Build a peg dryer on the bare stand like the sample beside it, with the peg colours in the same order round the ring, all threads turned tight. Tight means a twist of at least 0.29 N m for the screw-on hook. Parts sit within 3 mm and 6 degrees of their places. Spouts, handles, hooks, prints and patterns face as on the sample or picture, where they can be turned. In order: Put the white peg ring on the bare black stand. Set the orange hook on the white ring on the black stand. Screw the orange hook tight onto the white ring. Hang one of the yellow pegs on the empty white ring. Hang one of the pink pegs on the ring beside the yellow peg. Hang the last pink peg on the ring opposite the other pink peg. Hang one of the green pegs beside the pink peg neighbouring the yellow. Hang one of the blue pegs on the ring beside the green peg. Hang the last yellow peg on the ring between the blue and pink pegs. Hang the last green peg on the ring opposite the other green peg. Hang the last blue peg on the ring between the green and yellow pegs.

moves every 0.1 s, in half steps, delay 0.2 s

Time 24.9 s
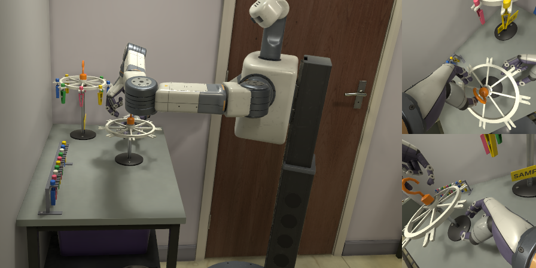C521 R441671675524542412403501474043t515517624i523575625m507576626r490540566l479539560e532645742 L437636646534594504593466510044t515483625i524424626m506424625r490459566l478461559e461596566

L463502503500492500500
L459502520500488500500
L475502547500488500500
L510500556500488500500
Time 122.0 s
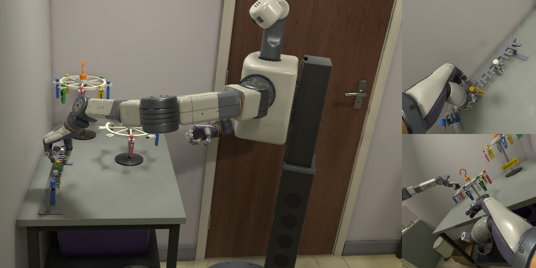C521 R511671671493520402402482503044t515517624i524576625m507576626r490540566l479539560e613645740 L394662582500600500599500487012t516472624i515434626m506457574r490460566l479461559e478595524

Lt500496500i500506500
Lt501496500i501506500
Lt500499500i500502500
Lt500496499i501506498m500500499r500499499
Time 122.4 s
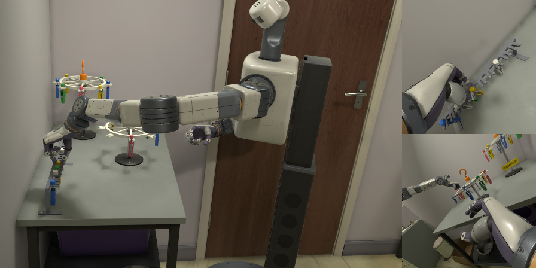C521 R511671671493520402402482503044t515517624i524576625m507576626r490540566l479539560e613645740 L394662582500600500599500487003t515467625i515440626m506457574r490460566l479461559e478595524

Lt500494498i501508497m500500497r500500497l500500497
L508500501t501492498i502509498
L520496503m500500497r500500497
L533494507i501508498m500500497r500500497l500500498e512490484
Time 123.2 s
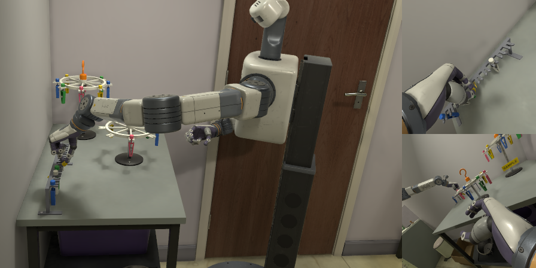C521 R511671671493520402402482503044t515517624i524576625m507576626r490540566l479539560e613645739 L403661584500600500599500486000t516461623i517448624m506456568r490460560l479460555e482593520

L590476535500524500500t499499501i500501501m500500507r500500506l500502505
L554486522
Lt500498501
Lt500497500l500500502
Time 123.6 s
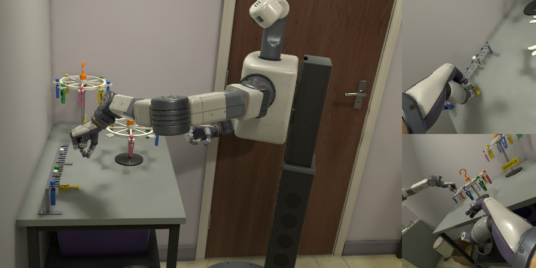C521 R511671671493520402402482503044t515517624i524576625m507576626r490540566l479539560e612645740 L418657590499600500596501473000t515461624i517448626m506457571r490460563l479461556e487592514

L498502500500500500500t501496499i501505499m500500499l500499500
L500502500497504504500t500499499i500502499m500500499
L502506500493510507500t500507500i499493501
L500512498488518510500t500513500i498482501m500500501l500500501
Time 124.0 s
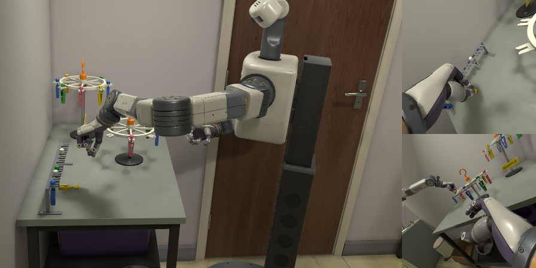C521 R511671671493520402402482503044t515517624i524576625m507576626r490540566l479539560e613645740 L419657590499600499596501471000t515461625i517450625m506456574r490460566l478461559e487592514

L498516498486524516500t500513500i498481500
L499520496483528520500
L498522498481532522500i500494499
L499522496481532522500
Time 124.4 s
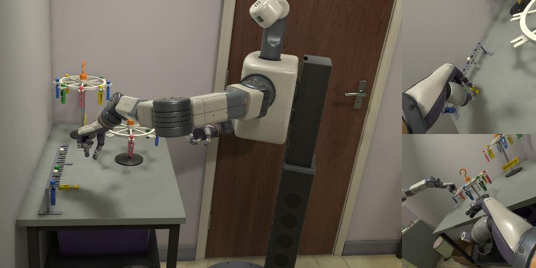C521 R511671671493520402402482503044t515517624i524576625m507576626r490540566l479539560e613645740 L418660589488599491590507458015t515475625i515433625m506456575r490460566l478461560e488593514

L499524496481532522500
L499526496481532522500
L497526495481534522500
L495528495481534522500
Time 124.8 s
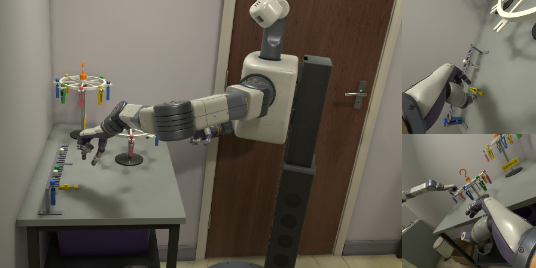C521 R511671671493520402402482503044t515517624i524576625m507576626r490540566l479539560e613645740 L417663588474595484579512440017t515476625i515431625m506456575r490460566l478461560e489595512

L495528493481532522500
L497530494481532520500
L495530493481532522500e505508497
L495532493481532522500
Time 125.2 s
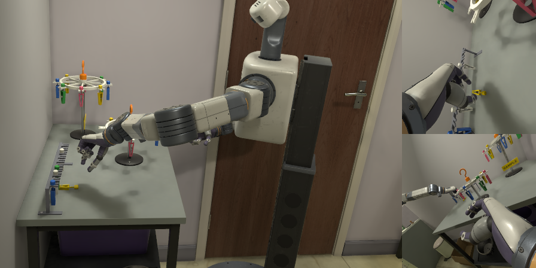C521 R511671671493520402402482503044t515517624i524576625m507576626r490540566l479539560e613645740 L416669587454587479560512421017t515476625i515431625m506456575r490460566l478461560e490598511

L493532493481532522500
L493534493481532522500
L491534493481532522500
L487534492481532520500
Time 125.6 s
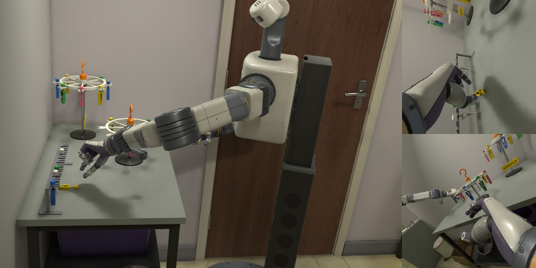C521 R511671671493520402402482503044t515517624i524576625m507576626r490540566l479539560e613645739 L414674586440577480543509410017t515476625i515431625m506456575r490460566l478461560e491601511

L481536491483530520500
L473536490488522514500
L465534491493514509500
L461526492
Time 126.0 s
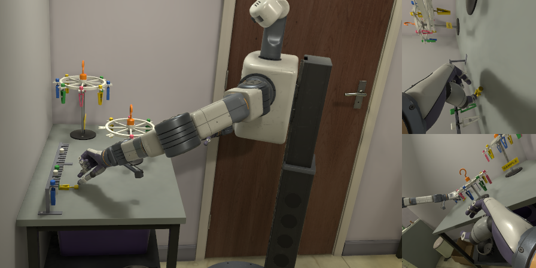C521 R511671671493520402402482503044t515517624i524576625m507576626r490540566l479539560e613645739 L411680584427566485522502403017t515476625i515431625m506456575r490460566l478461560e491606511

L463522493498502502500
L469514494
L474510496
L482506498
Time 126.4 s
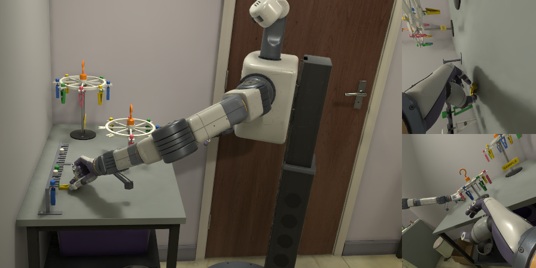C521 R511671671493520402402482503044t515517624i524576625m507576626r490540566l479539560e613645739 L404686583424564486518500402017t515476625i515431625m506456575r490460566l478461560e489609514

hold
hold
hold
Li499499500
